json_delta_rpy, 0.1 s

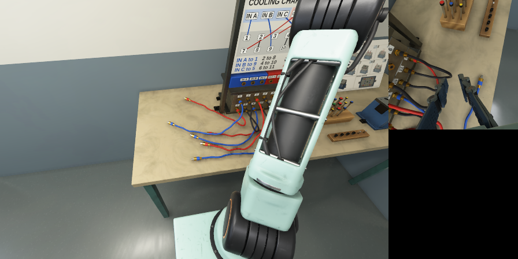R 437 -435 130, 22 -36 -91, -86 -52 -1, 30. Base. Head -9 50. Camera -4 123 690, 63 -10 -77, -16 -99 0

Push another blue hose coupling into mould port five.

{"arm": {"position": {"x": -10.4, "y": -3.0, "z": -4.0}, "rotation": {"roll": 0.1, "pitch": -0.1, "yaw": -4.1}}}
